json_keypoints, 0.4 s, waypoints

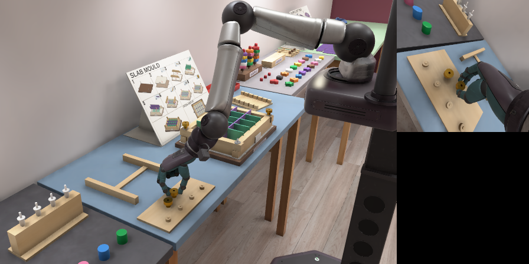R 415 442 881, 0 0 -100, 87 49 0, 18, tips 15 31 124, 24 64 125, 7 63 125, -10 40 59, -21 40 54. Base. Camera -125 1206 1524, 46 -77 -44, -86 -52 1
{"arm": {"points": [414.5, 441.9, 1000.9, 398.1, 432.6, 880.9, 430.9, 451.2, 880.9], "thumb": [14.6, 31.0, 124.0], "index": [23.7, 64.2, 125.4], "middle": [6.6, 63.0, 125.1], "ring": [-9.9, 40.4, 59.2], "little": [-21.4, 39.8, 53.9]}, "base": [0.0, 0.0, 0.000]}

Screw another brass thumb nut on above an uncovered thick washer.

{"arm": {"points": [414.6, 442.0, 1020.2, 404.8, 436.3, 900.2, 424.2, 447.4, 900.2], "thumb": [16.7, 46.5, 119.1], "index": [22.7, 54.3, 122.4], "middle": [5.6, 55.5, 122.1], "ring": [-9.9, 41.5, 56.5], "little": [-21.4, 40.8, 51.6]}, "base": [-0.1, -0.1, 0.000]}
